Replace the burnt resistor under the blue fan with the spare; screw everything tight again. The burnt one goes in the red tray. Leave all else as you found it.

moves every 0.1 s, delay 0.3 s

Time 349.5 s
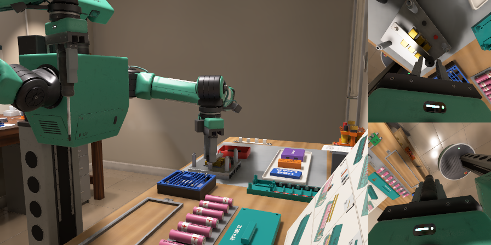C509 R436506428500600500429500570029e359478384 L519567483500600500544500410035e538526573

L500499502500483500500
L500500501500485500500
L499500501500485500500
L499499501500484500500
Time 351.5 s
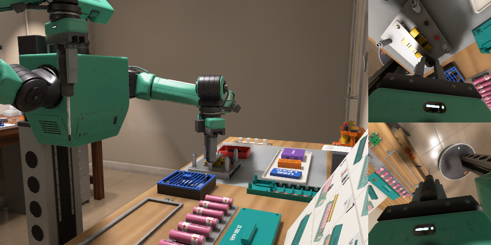C509 R436506428500600500429500570029e359478384 L519567483500600500506500400024e537528573

L499499502500559500500
L499499501500560500500
L499499501500559500500
L499499501499559500500e501493501
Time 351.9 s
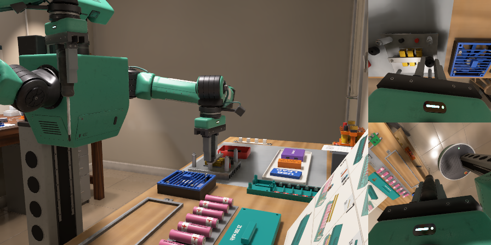C509 R436506428500600500429500570029e359478384 L519567483500600500434500425024e538526574

L500499502499559500500
L500499502500560500500
L500499502500559500500
L500499501500559500500
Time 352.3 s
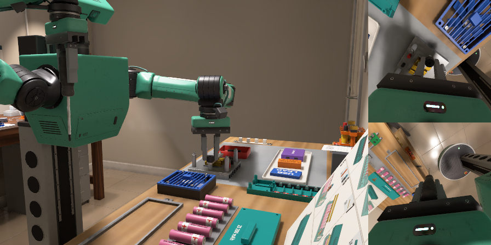C509 R436506428500600500429500570029e359478384 L519567483500600500401500516024e538523574

L500499501500559499500e501493501
L500499501500560500500
L500499501500560500500
L500499501499559500500
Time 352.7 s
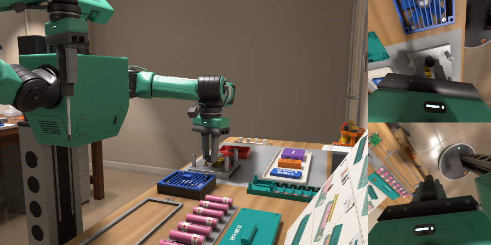C509 R436506428500600500429500570029e359478384 L519567483500600500451500587024e538521574

L500499501499559500500
L500499501499559499500e500495499
L500499501499559500500
L500499501499546500500
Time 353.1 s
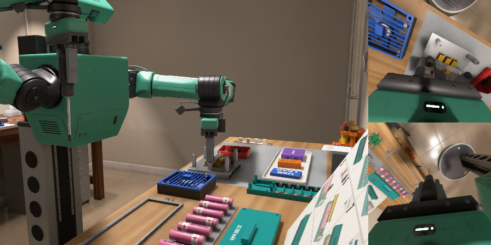C509 R436506428500600500429500570029e359478384 L519567483500600501527500596024e539520574

L500499501499522500500
L500499501499506500512
hold
hold
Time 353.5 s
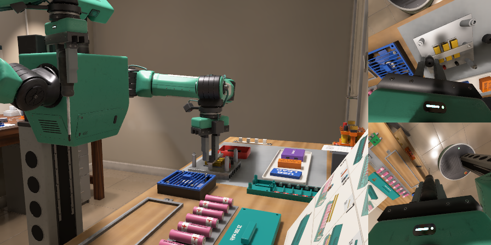C509 R436506428500600500429500570029e359477384 L519567483500600501585500553024e539518574

hold
L499499501500487500500
L499499501500463500500e500501499
L499499501500446500500
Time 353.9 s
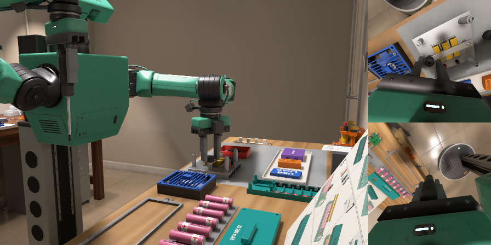C509 R436506428500600500429500570029e359477384 L519567483500600500586500552036e539518574

L499499502500441500500
L499499501500441500500e500502500
L500500501500441500500
L500499501500441500500
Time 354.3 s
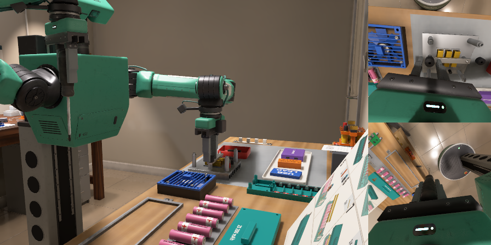C509 R436506428500600500429500570029e359478384 L519567483500600500542500591036e539519574

L499499501500441500500
L499500502500440500500
L499500502500440500500e500503501
L500499501500440500500
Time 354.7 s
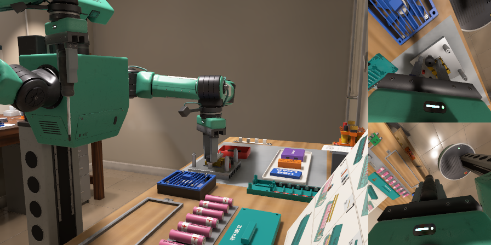C509 R436506428500600500429500570029e359478384 L519567483500600500456500590036e539520574

L500499501500441500500
L500499501500441500500
L500499501499441500500
L499499501499441500500e499504499
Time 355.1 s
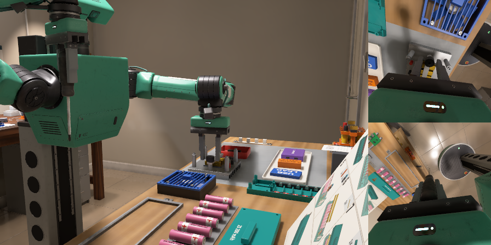C509 R436506428500600500429500570029e359478384 L519567483500600500402500521036e538522574

L499500502500441501500
L500499502500441501500
L500499501500441500500
L499499501500441500500e499505498
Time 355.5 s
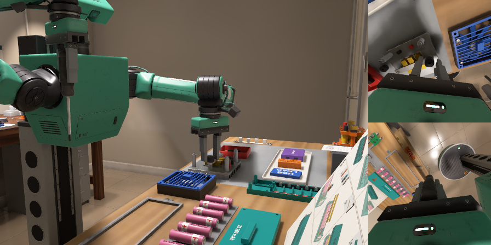C509 R436506428500600500429500570029e359478384 L519567483500600500422500437036e538525574

L499500501500441500500
L500499501500440500500e499503498
L500499501500441500500e502490502
L499499502500451500500
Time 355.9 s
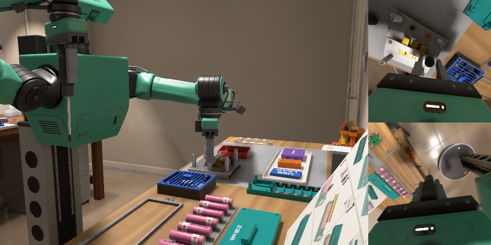C509 R436506428500600500429500570029e359478384 L519567483500600500500500400036e537528573

L499499502500467500500
L499499501499479500500
L500499501499483500500
L500500502500484500500
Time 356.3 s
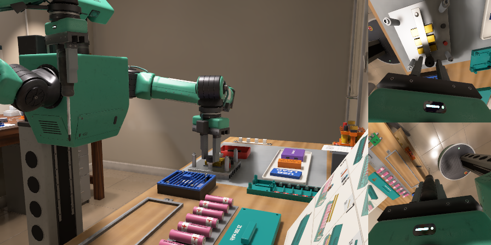C509 R436506428500600500429500570029e359478384 L519567483500600500574500433036e538526573

L500499502500484500500
L499499500500484500500e493527492
L499499501500487500500e487547489
L499501502500493500500e489535492
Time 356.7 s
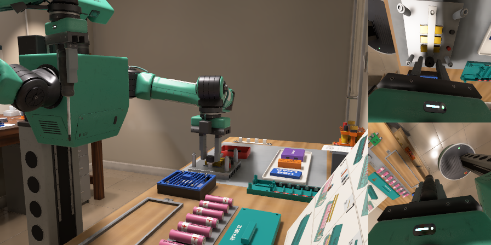C509 R436506428500600500429500570029e359478384 L519567484500600500589500454036e537528574

hold
hold
hold
hold
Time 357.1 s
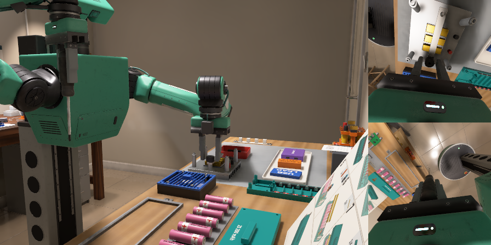C509 R436506428500600500429500570029e359478384 L519567483500600500594500465036e534541571

L500499501500500500465
hold
hold
hold
L499499501500504500500e502494500
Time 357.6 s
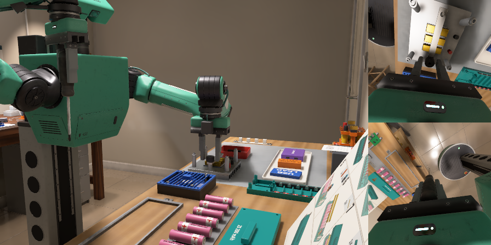C509 R436506428500600500429500570029e359478384 L519567483500600500594500465032e534541571

L499499501500525500500e509471505
L499499501500548500500e511463508
L500499501500558500500
L499499501500559500500
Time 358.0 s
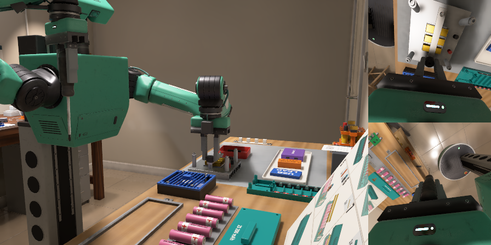C509 R436506428500600500429500570029e359478384 L519567483500600500591500458024e535535572

L499499501500559500500
L499499501500559500500e502491502
L499499501499559500500
L499499501499560500500
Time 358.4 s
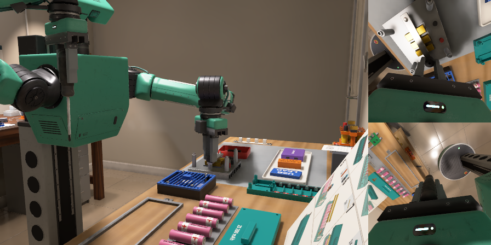C509 R436506428500600500429500570029e359478384 L519567483500600500528500404024e537529573

L499499502499560500500
L499499502499560500500
L500499501499559500500e501494501
L500499501499559500500
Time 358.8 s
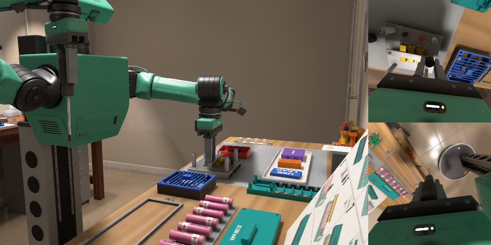C509 R436506428500600500429500570029e359478384 L519567483500600500452500412024e538526573

L500499501499559500500
L500499501500559500500
L500499502500560500500e501493501
L500499502500560500500
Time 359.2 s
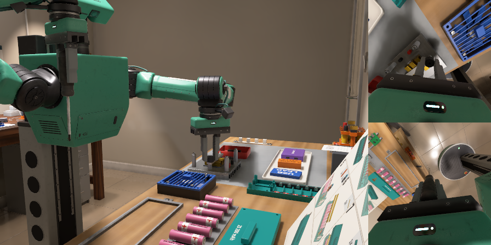C509 R436506428500600500429500570029e359478384 L519567483500600500402500483024e538524574

L500499502500559500500
L500499501500559500500
L500499501500560500500
L500499501500559500500e501493501
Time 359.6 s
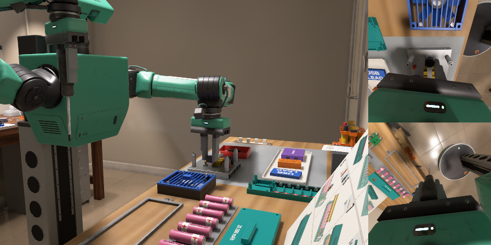C509 R436506428500600500429500570029e359478384 L519567483500600500433500574024e538521574

L500499501500559500500
L500499501500560500500
L500499501500559500500
L500499501500556500500
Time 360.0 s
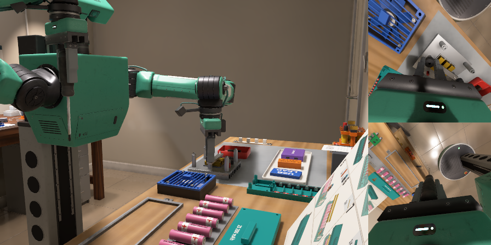C509 R436506428500600500429500570029e359478384 L519567483500600500504500600024e539520574

L500499501500535500500
L500499501500512500511
hold
L500499501500500500500
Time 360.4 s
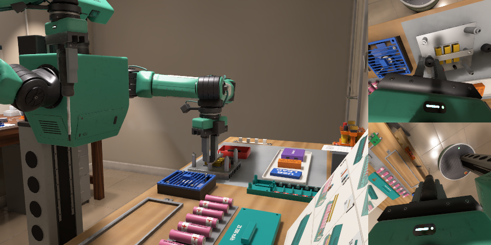C509 R436506428500600500429500570029e359478384 L519567484500600500580500561024e539519574

hold
L499499501500496500500
L499499501500475500500e500499499
L500499502500453500500
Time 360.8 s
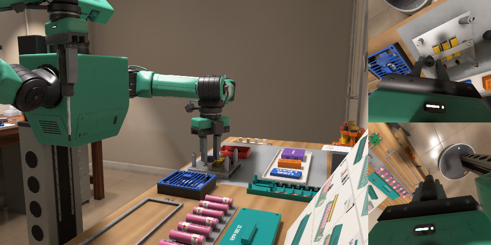C509 R436506428500600500429500570029e359478384 L519567483500600500586500552035e539519574

L500499502500443500500
L499500501500441500500
L499499501500440500500e500501500
L499499501500440500500
